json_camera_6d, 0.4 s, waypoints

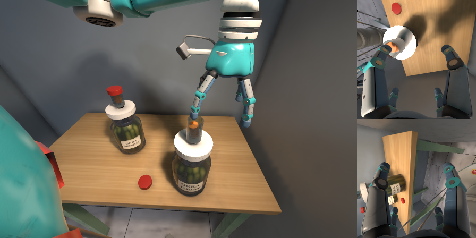R 155 288 180, -3 1 100, -66 75 -3, 126, tips 0 -73 123, 73 0 123, 0 73 123, -73 0 123. L 93 -32 285, -1 78 62, -52 -54 67, 126, tips 0 70 123, 70 0 123, 0 -69 123, -69 0 123. Base. Head 40 38. Camera 1184, 0 -79 -62
{"right": {"position": [0.155, 0.288, 0.180], "rotation": [0.753, 0.658, 0.015, -0.657, 0.753, -0.026], "gripper": 0.126, "thumb": [0.000, -0.073, 0.123], "index": [0.073, 0.000, 0.123], "middle": [0.000, 0.073, 0.123], "ring": [-0.073, 0.000, 0.123]}, "left": {"position": [0.093, -0.032, 0.285], "rotation": [-0.856, 0.315, -0.411, -0.517, -0.536, 0.667], "gripper": 0.126, "thumb": [0.000, 0.070, 0.123], "index": [0.070, 0.000, 0.123], "middle": [0.000, -0.069, 0.123], "ring": [-0.069, 0.000, 0.123]}, "base": [0.000, 0.000, 0.000], "head": [0.699, 0.662]}

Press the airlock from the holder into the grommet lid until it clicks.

{"right": {"position": [0.154, 0.288, 0.180], "rotation": [0.756, 0.654, 0.023, -0.654, 0.756, -0.028], "gripper": 0.126, "thumb": [0.000, -0.073, 0.123], "index": [0.073, 0.000, 0.122], "middle": [0.000, 0.073, 0.122], "ring": [-0.073, 0.000, 0.123]}, "left": {"position": [0.095, -0.023, 0.293], "rotation": [-0.855, 0.324, -0.405, -0.519, -0.533, 0.668], "gripper": 0.125, "thumb": [0.000, 0.070, 0.123], "index": [0.070, 0.000, 0.124], "middle": [0.000, -0.069, 0.123], "ring": [-0.070, 0.000, 0.123]}, "base": [0.000, 0.000, 0.000], "head": [0.699, 0.662]}
